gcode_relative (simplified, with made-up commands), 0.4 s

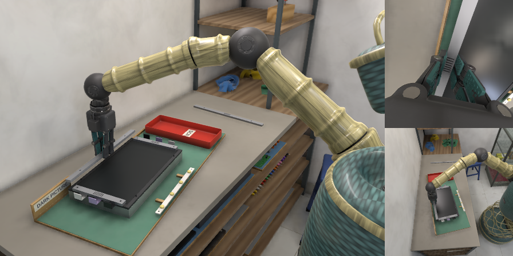R 910 14 95, 1 1 -100, -98 -22 -1, 19. Camera 29 712 741, 52 -72 -46, -80 -59 1

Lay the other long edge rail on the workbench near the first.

G91 G1 X-9.7 Y-58.3 Z15.3 A0.0 B-0.1 C8.1 S0.0
